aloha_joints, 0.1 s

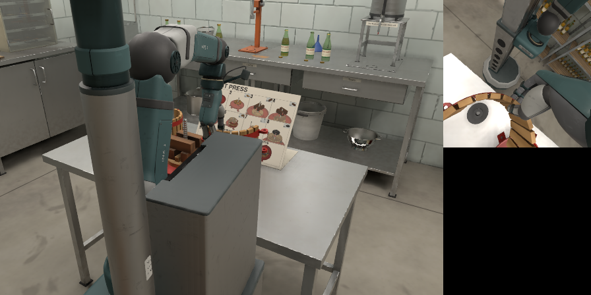R joints 85 12 92 89 -167, 77 -437 279, -9 -40 -91, 9 91 -41, 9, tips 15 35 124, 21 58 125, 4 59 125. Torso joints 518. Base. Camera -298 455 716, 34 -83 -44, -92 -38 1
[1.480, 0.212, 1.607, 1.551, -2.923, 0.09, 0.015, 0.035, 0.124, 0.021, 0.058, 0.125, 0.004, 0.059, 0.125, 0.518, 0.000, 0.000, 0.000]

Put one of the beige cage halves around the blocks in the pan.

[1.479, 0.209, 1.608, 1.549, -2.922, 0.00, 0.016, 0.048, 0.119, 0.021, 0.049, 0.122, 0.004, 0.054, 0.123, 0.519, 0.060, -0.001, -0.036]
